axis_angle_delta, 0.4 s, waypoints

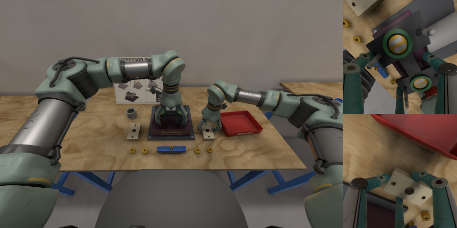R 508 -196 20, 0 0 -100, -100 -1 0, 56, tips 0 -32 145, 32 18 146, -34 18 146. L 483 1 135, 0 0 -100, 100 1 0, 114, tips 0 64 149, 56 -33 147, -57 -33 148. Base. Head 0 45. Camera 108 -1 531, 70 0 -71, 0 -100 0

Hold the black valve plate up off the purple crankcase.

right position: 0.0 0.0 -0.2; rotation: 0.26 -0.96 0.07 0.2; gripper: 4.1; thumb: 0.0 0.8 -0.3; index: -2.2 -0.5 -0.7; middle: 2.3 -0.6 -0.7
left position: 0.0 0.0 0.0; gripper: 7.8; thumb: 0.0 -2.2 0.1; index: -1.4 1.1 0.1; middle: 1.3 0.9 0.1
base: 0.0 0.0 0.0
head: 0.1 -0.1
